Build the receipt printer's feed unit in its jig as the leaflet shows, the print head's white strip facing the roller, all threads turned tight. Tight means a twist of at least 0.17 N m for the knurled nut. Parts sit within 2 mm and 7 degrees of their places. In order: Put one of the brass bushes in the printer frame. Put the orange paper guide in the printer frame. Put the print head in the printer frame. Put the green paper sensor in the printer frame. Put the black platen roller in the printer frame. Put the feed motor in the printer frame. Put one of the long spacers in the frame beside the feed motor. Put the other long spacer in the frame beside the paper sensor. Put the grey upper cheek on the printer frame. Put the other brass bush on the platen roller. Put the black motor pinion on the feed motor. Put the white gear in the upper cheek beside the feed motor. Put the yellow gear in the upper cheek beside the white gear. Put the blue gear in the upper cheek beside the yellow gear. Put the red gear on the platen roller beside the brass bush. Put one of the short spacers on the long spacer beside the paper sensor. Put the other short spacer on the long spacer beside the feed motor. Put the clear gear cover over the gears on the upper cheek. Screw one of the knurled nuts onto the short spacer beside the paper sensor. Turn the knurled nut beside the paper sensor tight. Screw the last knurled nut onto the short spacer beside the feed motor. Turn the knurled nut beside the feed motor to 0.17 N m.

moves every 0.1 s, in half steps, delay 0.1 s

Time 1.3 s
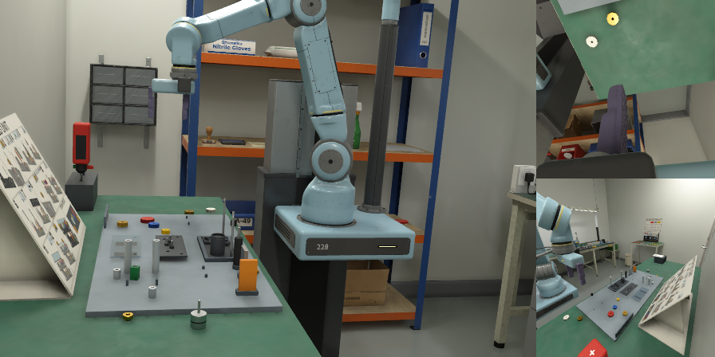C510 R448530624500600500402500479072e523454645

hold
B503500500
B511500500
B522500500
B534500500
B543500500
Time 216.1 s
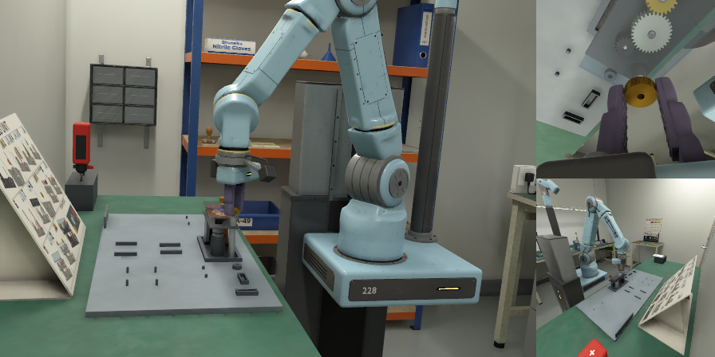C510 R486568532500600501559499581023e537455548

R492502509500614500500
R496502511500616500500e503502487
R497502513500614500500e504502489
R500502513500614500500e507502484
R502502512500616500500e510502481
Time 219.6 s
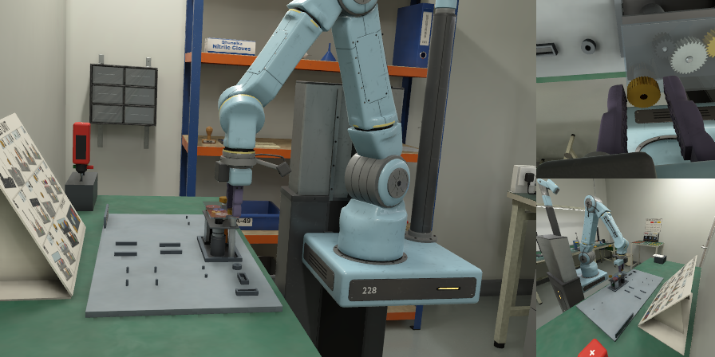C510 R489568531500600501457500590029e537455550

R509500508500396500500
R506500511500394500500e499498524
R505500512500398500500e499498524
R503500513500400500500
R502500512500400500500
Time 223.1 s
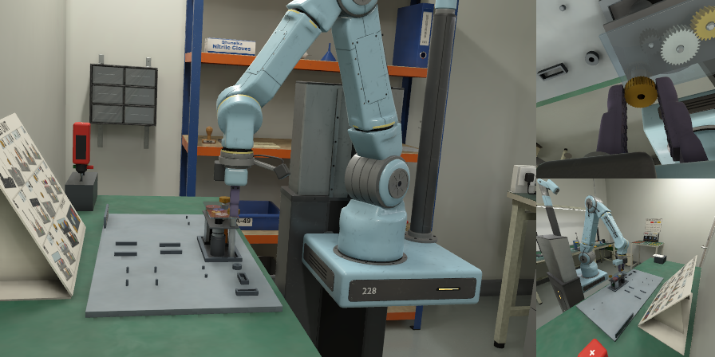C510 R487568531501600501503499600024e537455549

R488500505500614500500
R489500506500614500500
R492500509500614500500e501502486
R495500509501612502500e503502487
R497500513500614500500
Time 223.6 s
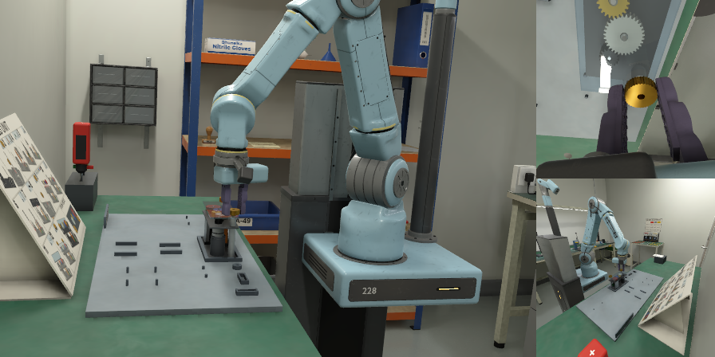C510 R485568533500600500589499545024e538456544

R500500513500614500500
R502500512500614500500
R505500512500614500500
R506500511500614500500
R508500509500614500500
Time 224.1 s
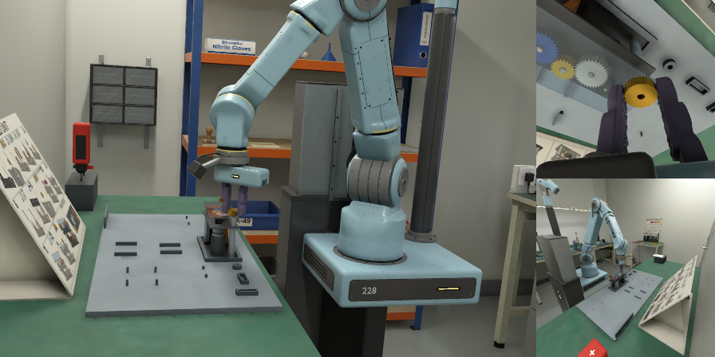C510 R485568536500600500582500443024e540457539

R511500507500614500500
R512500505500608500500
R510500502500590500500
R508500501502566499500e517516458
R503500500502534499500
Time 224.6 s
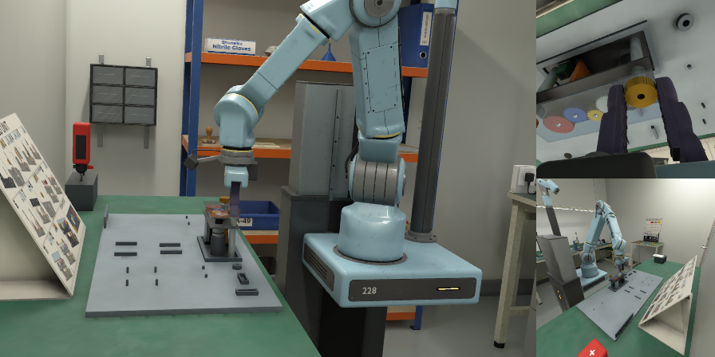C510 R488568537500600500501500400024e545459529

hold
hold
R500500500500496500510
R498500501500474500505
R495500504500446500500
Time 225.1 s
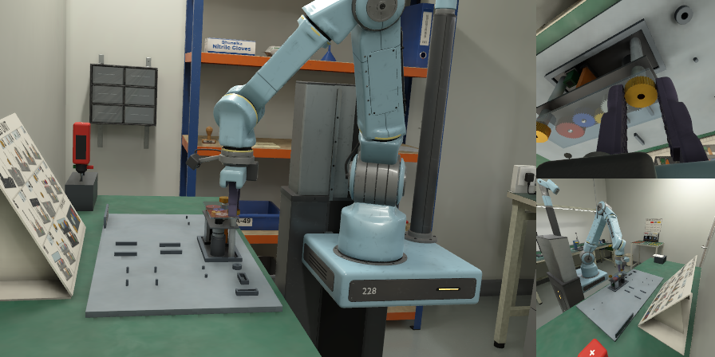C510 R488568537501600501494501400026e546461526

R488500502500416500500
R487498497500396500500
R489498493500388500500
R490500490500386500500
R491500489500386500500
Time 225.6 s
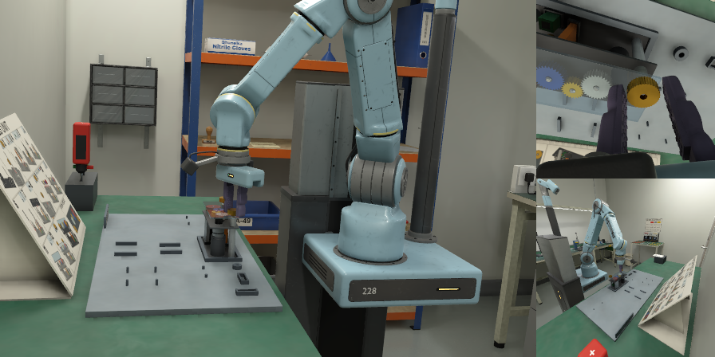C510 R485568536500600501573500432029e542458534

R494500487500386500500
R499500486499386498500
R501500486499384498500
R503500487500386500500
R505500488500386500500
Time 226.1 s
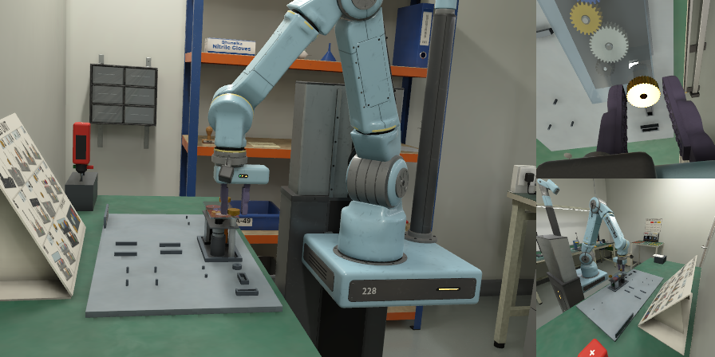C510 R484568533500600500595499532029e538457541

R508500488500386500500
R511500491500386500500
R513500494500386500500
R513500497500388500500
R514500501500388500500
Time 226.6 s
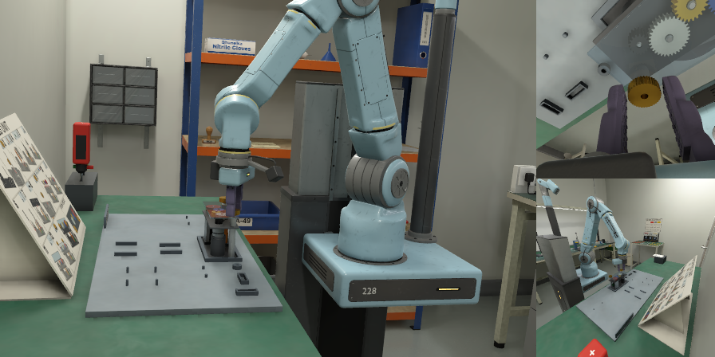C510 R487568531500600500517500598029e538456546

R513500503500390500500
R512500505500390500500
R511500507500392500500
R510500510500392500500
R508500509500394500500
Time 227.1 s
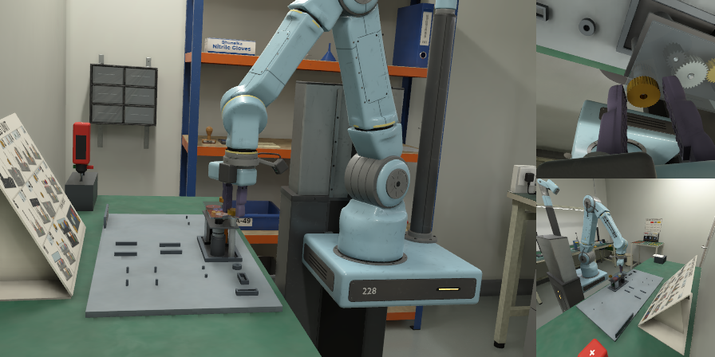C510 R490568532501600500425500566029e538454552

R505500512500396500500e495496522
R502500512500398500500
R500500513500400500500
R499500511500400500500
R496500511500402500500
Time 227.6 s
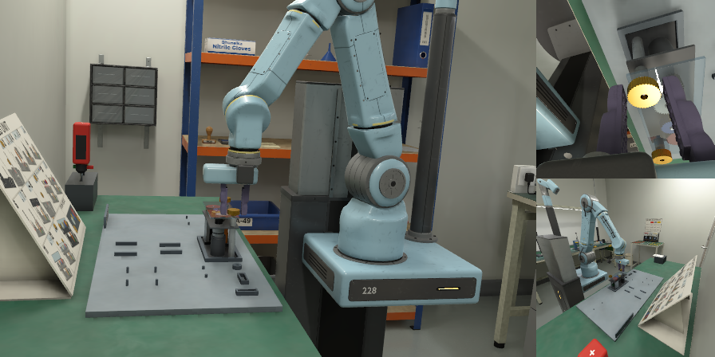C510 R491568535500600501403501476029e537454556

R493500511500400500500
R492500509500400500500
R489500509499400498500
R488500505499398498500
R488500502500406500500
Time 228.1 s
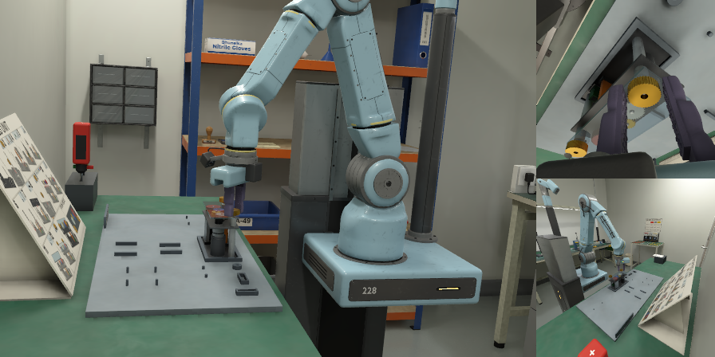C510 R489568537501600501462501407029e535454560

R492500499500420500500
R493500498500448500491
R496500498500476500500
R502500499500508500500
R504500499500540500500
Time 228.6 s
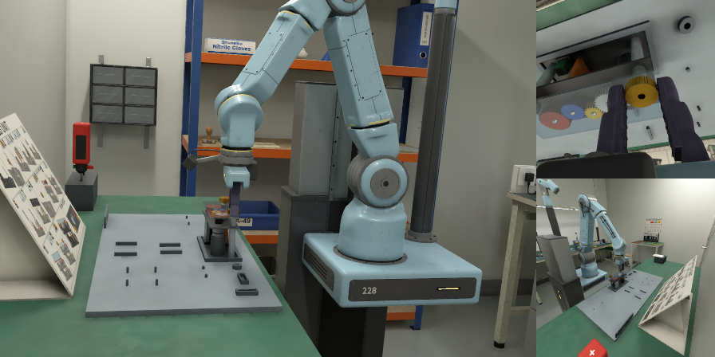C510 R487568537500600501512501401024e533454562

R507500499500568500492
R510500497500588500500
R510500497500600500500
R511500494500604500504
R509500492500604500500
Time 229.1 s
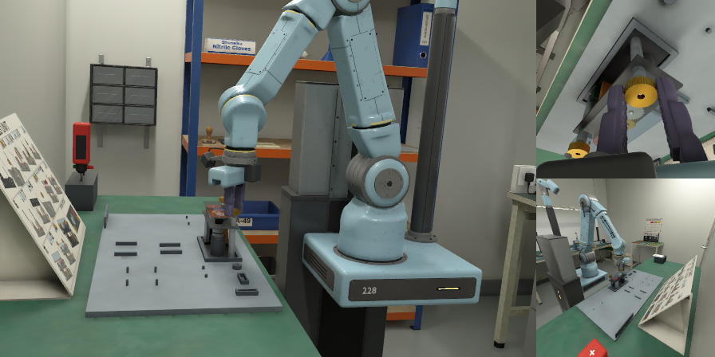C510 R489568536501600501441501419024e535454559

R508500491500602500500
R505500491500604500500
R504500489500604500500
R501500489500604500500e502500490
R498500488500604500500e501502492
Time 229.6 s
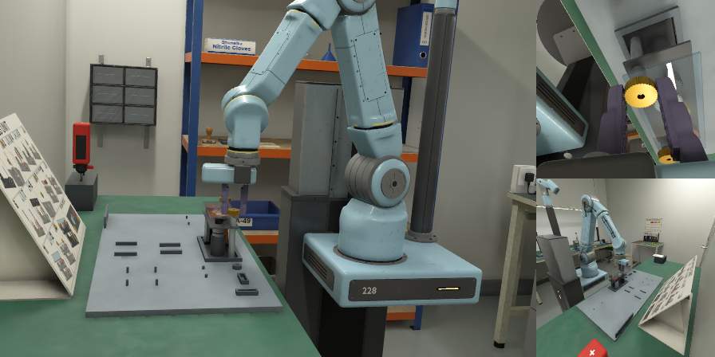C510 R491568534501600501400501503024e537454555

R497500490500604500500e500502487
R494500489501606502500
R492500491501608502500
R491500492500610500500
R491500495500608500500
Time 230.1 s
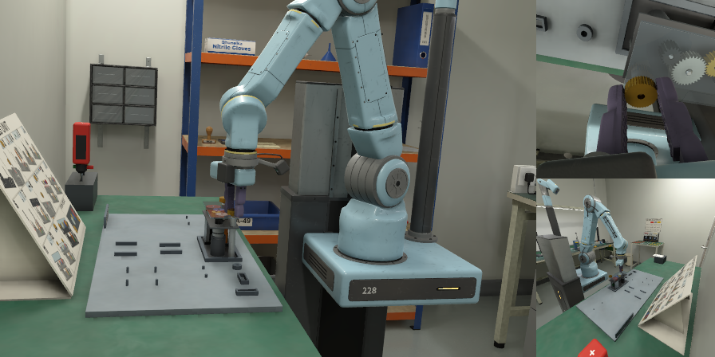C510 R489568532500600501448499585024e538454552

R489500496500610500500
R489500499500612500500
R488500502500614500500
R488500505500614500500
R491500508500614500500
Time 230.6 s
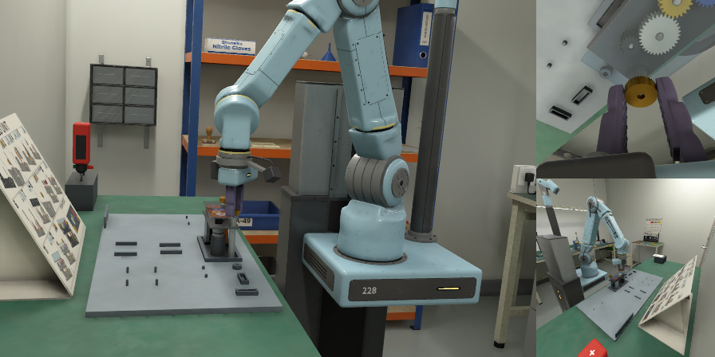C510 R486568531500600501548499588024e538455546

R492500509500614500500
R495500509500616500500e504504486
R496500511500616500500
R499500511500612500500
R502500512500612500500
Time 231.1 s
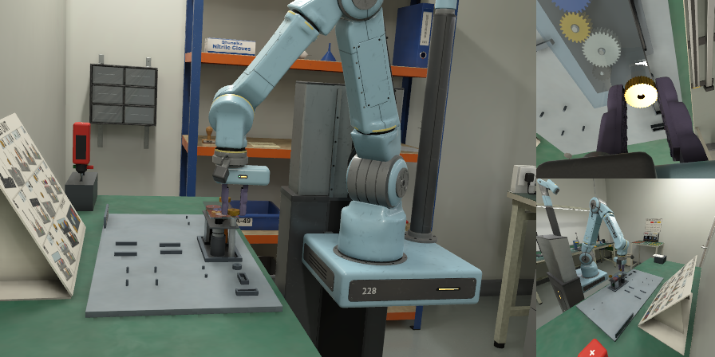C510 R485568534501600501600499499024e539457541

R505500512500614500500
R506500511500614500500
R509500508501614502500
R511500507501614502500
R511500504500606500500e518510462
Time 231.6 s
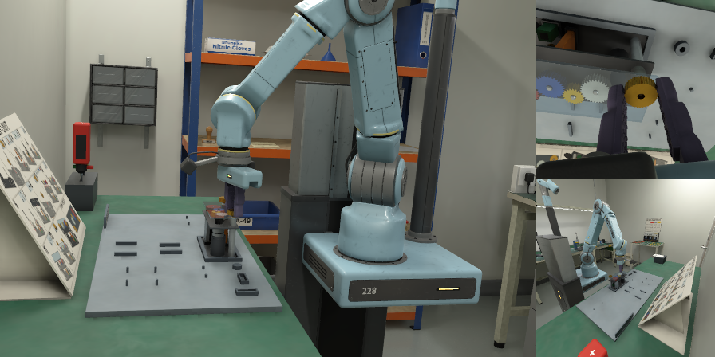C510 R486568537500600501547500412024e542458533

R510500502500586500500
R508500501500560500500
R504500499500528500500e509510477
hold
hold
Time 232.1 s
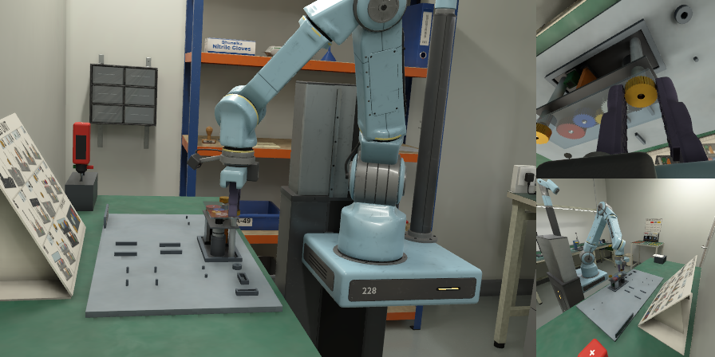C510 R488568537500600500491500400024e546461524

R498500501500474500510
R494500502500444500505
R490500500502414499500
R487498497502394499500
R488498495500386500500
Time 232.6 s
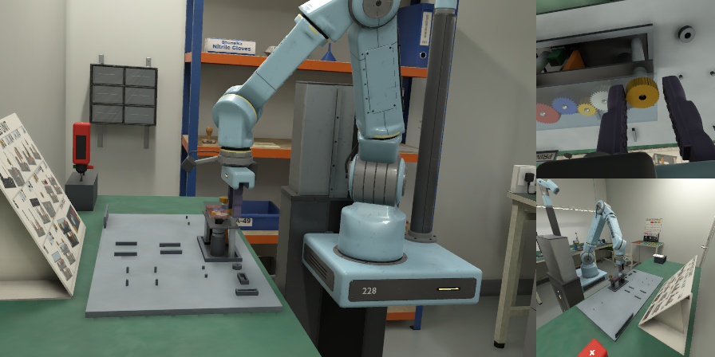C510 R486568537500600501538501408029e544460529

R491500492500386500500
R493500488500386500500
R494500487499388498500
R497500487499388498500
R500500487500386500500
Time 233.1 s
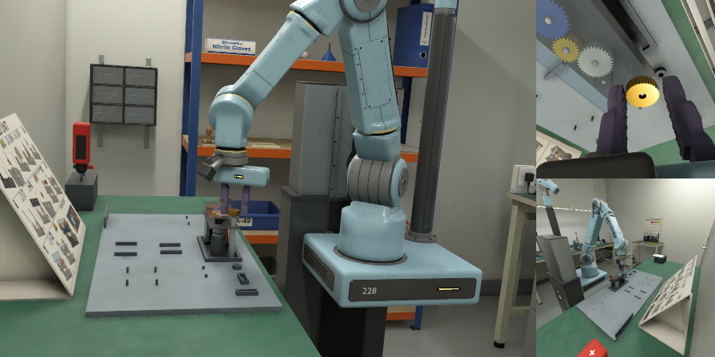C510 R484568534500600501599500489029e540457538

R504500486500386500500
R505500488500386500500
R507500489500386500500
R511500491502386499500
R513500494502386499500
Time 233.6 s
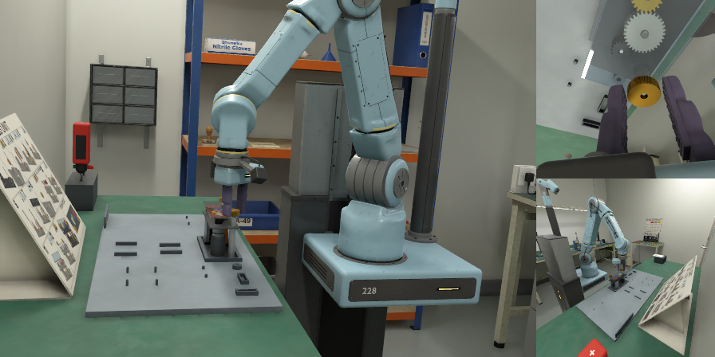C510 R485568531500600501556499583029e538456544

R515500496500386500500
R513500500500388500500
R513500503500390500500
R512500505500392500500
R512500508500392500500
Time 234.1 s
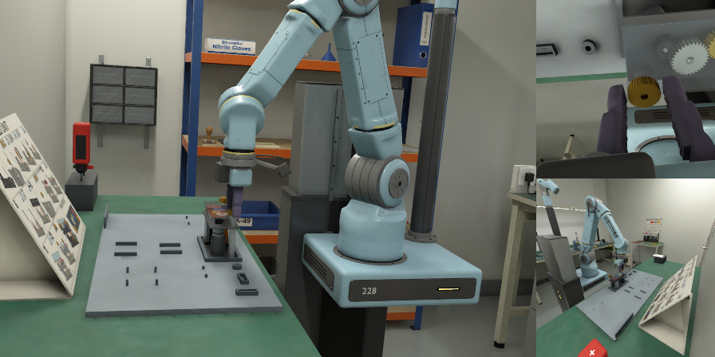C510 R489568531500600501456499590029e538455549

R509500508500392500500e496496524
R506500511500394500500
R505500512500396500500
R505500512500398500500
R500500513500398500500
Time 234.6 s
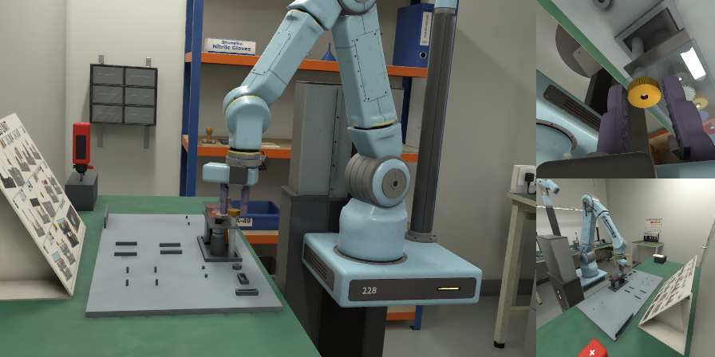C510 R491568533500600501401500512029e538454555

R497500513500398500500
R495500512500398500500
R493500511500400500500
R492500509499400498500
R489500506500400497500
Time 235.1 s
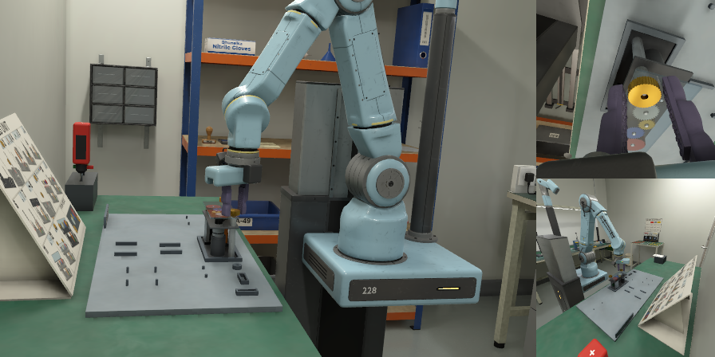C510 R490568536500600501432500426029e537454558

R488500505500398500500
R488500502500408500500
R490500500500424500491
R493500498500450500500
hold
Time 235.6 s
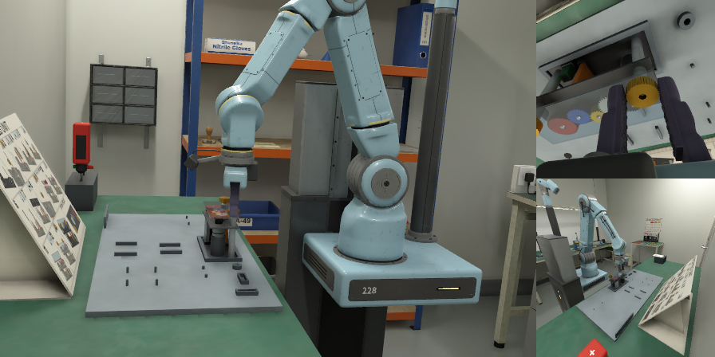C510 R487568537500600501508501400024e533454561

R502500499500512500492
R504500499500542500500
R509500498500570500500
R510500497500594500504
R512500495500602500500
